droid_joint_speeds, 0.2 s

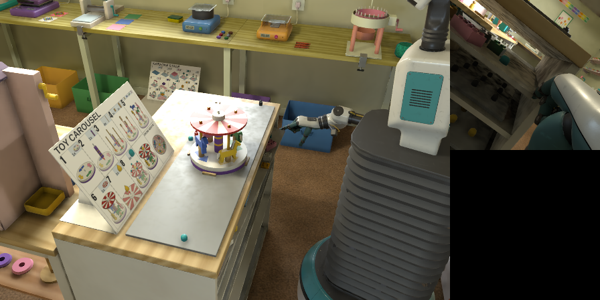R joints -4 13 102 62 -29 -52, 490 -193 660, 52 27 -81, 74 33 59, 72, tips 15 -12 123, 10 105 123, 6 44 75, -10 40 66, -21 39 59. Torso joints 264. Base. Camera -46 1237 1652, 43 -69 -58, -85 -53 0

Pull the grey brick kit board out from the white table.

[-0.13, 0.07, 0.12, 0.04, 0.05, 0.02, 0.29, 0.000, 0.000, 0.000, 0.000, 0.000, 0.000, 0.000, 0.000, 0.000, 0.000, 0.000, 0.000, 0.000, 0.000, 0.000, 0.000, 0.000, 0.000, 0.00]
